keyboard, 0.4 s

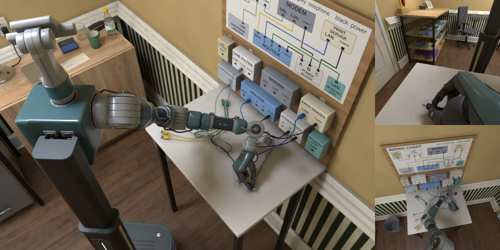R 161 1214 704, 28 82 -50, -85 -4 -53, 0, tips 16 35 124, 17 56 126, 7 45 64, -10 41 56, -22 41 51. Base. Camera 1248, -6 76 65, 100 8 0

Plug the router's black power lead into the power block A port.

> a58 r39 s1 i1 q15 x1 thumb 1 9 -4 index 1 -8 -5 ring -1 1 -1
